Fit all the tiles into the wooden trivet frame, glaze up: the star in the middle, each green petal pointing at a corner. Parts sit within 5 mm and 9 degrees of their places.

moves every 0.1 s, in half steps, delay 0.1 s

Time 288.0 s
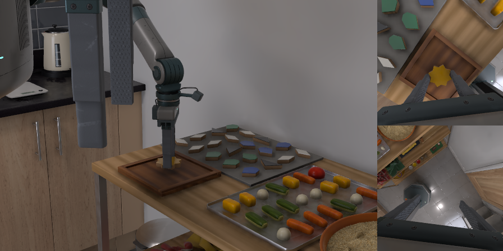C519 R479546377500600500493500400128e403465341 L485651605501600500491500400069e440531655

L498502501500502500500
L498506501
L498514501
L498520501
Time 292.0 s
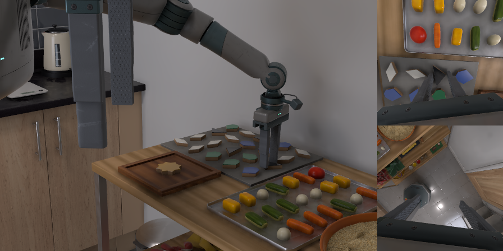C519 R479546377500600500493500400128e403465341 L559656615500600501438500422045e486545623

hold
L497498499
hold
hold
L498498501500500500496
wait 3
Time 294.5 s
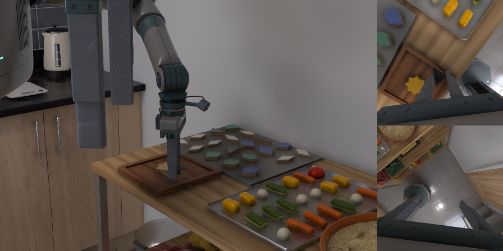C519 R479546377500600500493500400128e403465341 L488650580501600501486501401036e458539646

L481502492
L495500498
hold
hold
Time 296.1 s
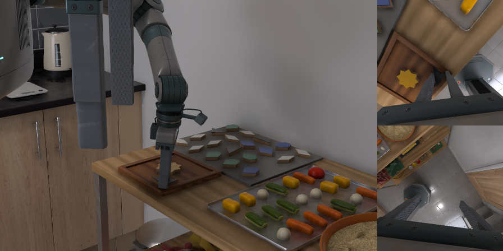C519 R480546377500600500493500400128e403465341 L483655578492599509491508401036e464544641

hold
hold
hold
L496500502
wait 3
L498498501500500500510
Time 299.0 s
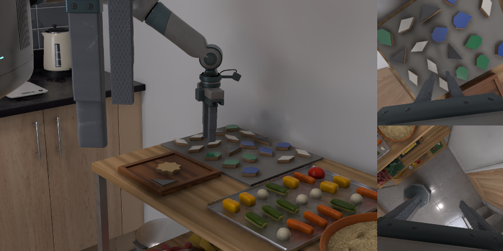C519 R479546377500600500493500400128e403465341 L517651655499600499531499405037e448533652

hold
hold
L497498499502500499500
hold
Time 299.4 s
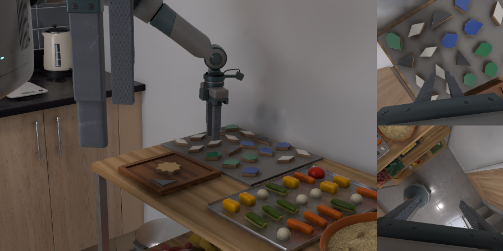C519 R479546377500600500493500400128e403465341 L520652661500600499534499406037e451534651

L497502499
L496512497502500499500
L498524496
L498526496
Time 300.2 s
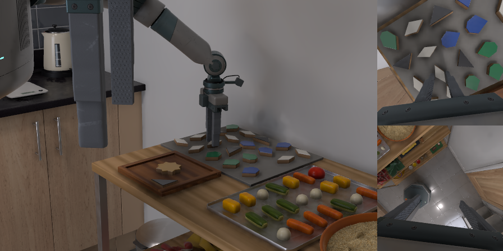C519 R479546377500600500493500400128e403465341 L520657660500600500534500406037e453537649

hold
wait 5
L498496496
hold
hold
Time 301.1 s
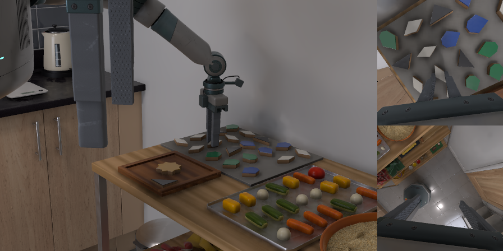C519 R479546377500600500493500400128e403465341 L520657660500600500534500406029e453537649

L497498499
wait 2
L497476499
L495458494
L481448474500512500500
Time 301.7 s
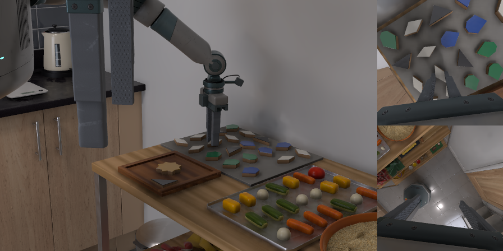C519 R480546377500600500493500400128e403465341 L520655660500600500534500406029e452537650

L464454442500528500500
L440470407500546500500
L425486378500558500500
L415496363498564501500
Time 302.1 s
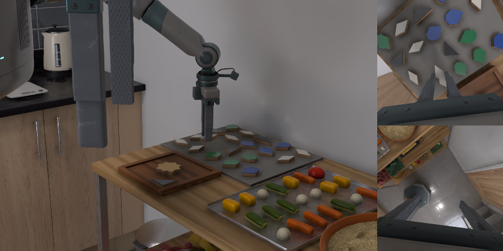C519 R479546377500600500493500400128e403465341 L513648649501600501515501401029e445531654

L414500359498568501500
L413500358498568501500
L411500358498568501500e496496502
L411502358499568503500e512504497
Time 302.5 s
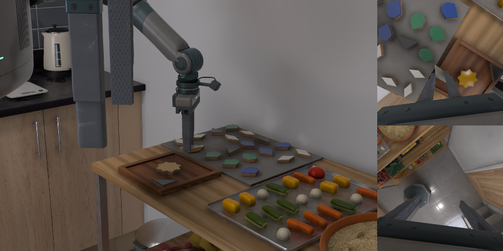C519 R479546377500600500493500400128e403465341 L497648624501600501474501403029e438529656

L414504359499568503500
L417508367499564503500
L423510379498558501500
L439510403498546501500
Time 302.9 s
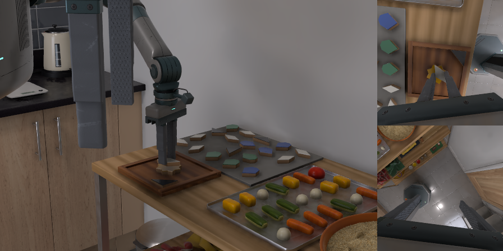C519 R479546377500600500493500400128e403465341 L483649600501600501437501422029e441531655

L454508431498534501500
L473504462
L488502484500508500500
L496500497500502500500
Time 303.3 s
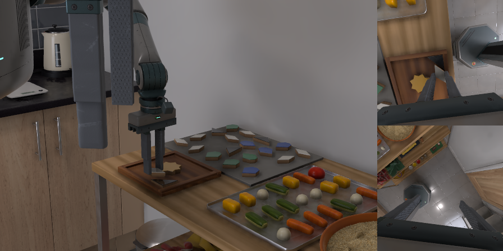C519 R479546377500600500493500400128e403465341 L475651588501600500424501436029e446536652

hold
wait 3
L498500501
L499500503
hold
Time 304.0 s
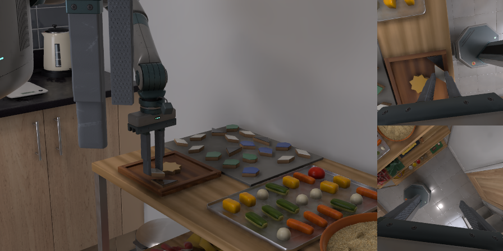C519 R479546377500600500493500400128e403465341 L475651588500600500423501436029e446536652

hold
hold
L498502501500502500500
L496506502
L496514502
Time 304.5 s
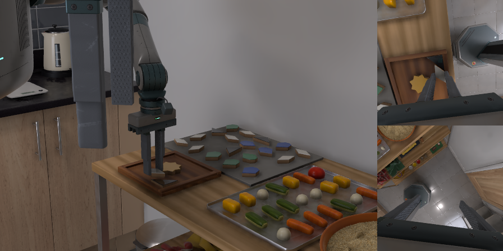C519 R479546377500600500493500400128e403465341 L475651588500600500423500436029e446536652

L496520502
L496520500
L497514499
L498508501
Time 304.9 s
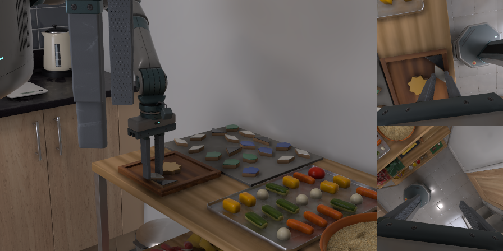C519 R479546377500600500493500400128e403465341 L475655588500600500423500437029e447538652

L498504501
hold
hold
hold
L500498500500502500510
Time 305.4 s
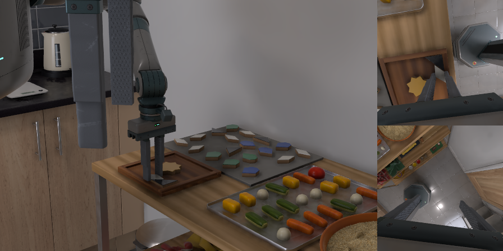C519 R479546377500600500493500400128e403465341 L475656588500600500423500437029e447538651

L500498500500502500505
hold
L497500499
L497490499
L497476499
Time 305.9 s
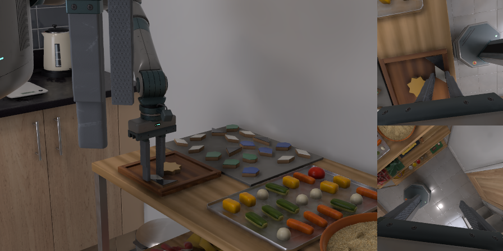C519 R479546377500600500493500400128e403465341 L475656588500600500422500437034e448538651

L510462511499506498500
L531456532500520500500e482466513
L560462560500540500500e484460512
L585478586500558500500e493462508
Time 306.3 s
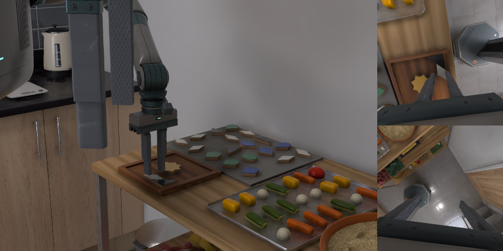C519 R479546377500600500493500400128e403465341 L477650590501600500419501441034e445535653

L603492602500570500510e502472504
L611498609500574500500
L614498610500576500500
L612496611501576497500
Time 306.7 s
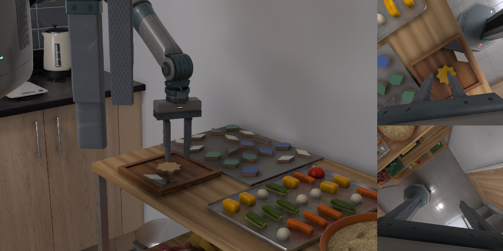C519 R479546377500600500493500400128e403465341 L494648607500600500403500476044e445529654

L611498609501576497500
L610502607501576497500
L607506604502574499500
L601512601502570499500
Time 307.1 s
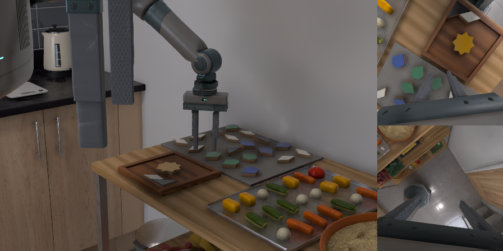C519 R479546377500600500493500400128e403465341 L515648626500600499402500522044e451530651

L588514589501562497500e564524463
L567514568503548496500
L543510544503532496500
hold
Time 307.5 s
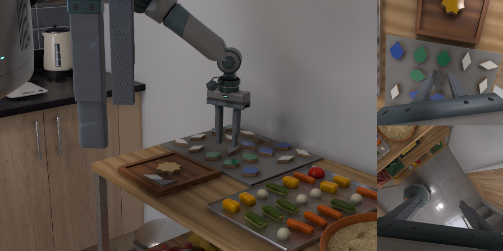C519 R480546377500600500493500400128e403465341 L531651643500600499418501557044e462533645

L503500507502506499500
hold
hold
hold
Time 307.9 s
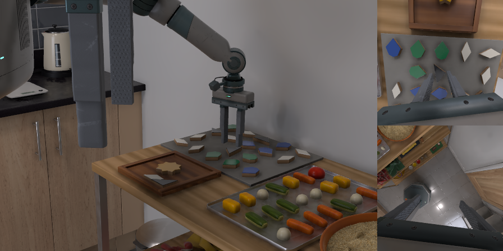C519 R479546377500600500493500400128e403465341 L534651645501600499422501563044e464535644

hold
L496514500
L494526501503500501500
L494528501
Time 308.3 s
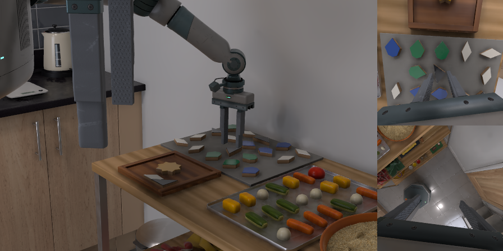C519 R479546377500600500493500400128e403465341 L534653646500600500422501563044e464535644

L497520499
L498512501
L497506499500500500489
hold
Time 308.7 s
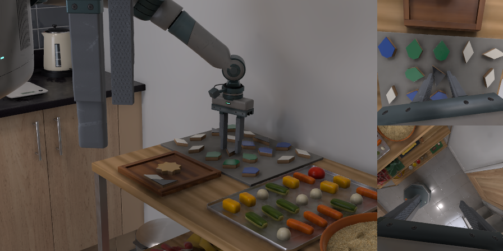C519 R480546377500600500493500400128e403465341 L533657646500600501422500563044e465538642

hold
hold
hold
L499498498500500500496
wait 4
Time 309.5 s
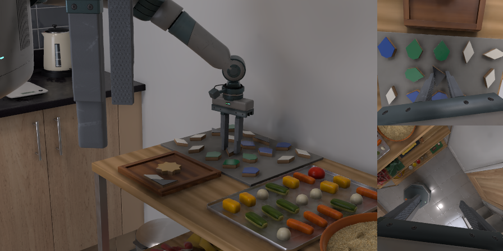C519 R479546377500600500493500400128e403465341 L533657645500600501422499563036e465538642

L497496499
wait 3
L497478499
L494458496499498498500
L471448485499494498500
L437454470497486499500
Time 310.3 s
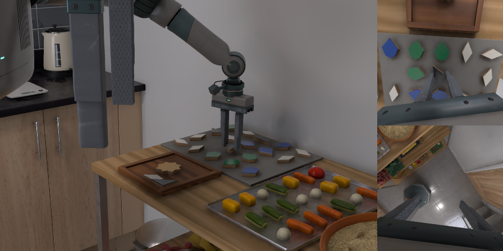C519 R480546377500600500493500400128e403465341 L533653645500600501422500562036e464536643

L399470450498478501500e424462545
L373486436498472501500e417466544
L358496428498470501500
L351500424498468501500
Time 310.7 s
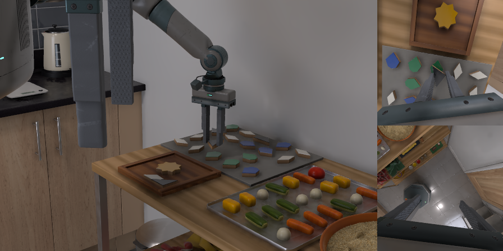C519 R479546377500600500493500400128e403465341 L515648636501600501414501551036e451529651

L351500424498468501500
L350500425498468501500
L350502425498468501500
L352504426498468501500
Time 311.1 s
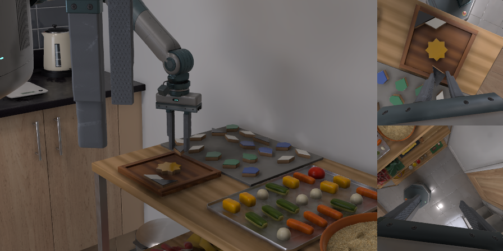C519 R479546377500600500493500400128e403465341 L489648623501600500406501533036e435527657

L360508429498468501500
L372510435499470503500
L398510449499476503500
L427508464498484501500
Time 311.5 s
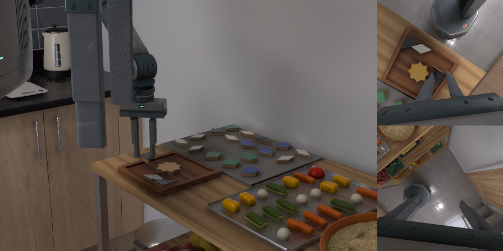C519 R479546377500600500493500400128e403465341 L465650611501600500401501515036e424526659

L459504479498492501500
hold
hold
hold
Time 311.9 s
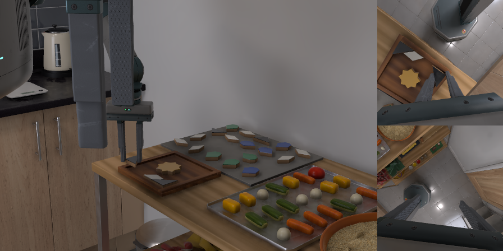C519 R479546377500600500493500400128e403465341 L458651607500600500400501509036e423526660

hold
L498502501
L497508504
L497516504
L497522504502498499500
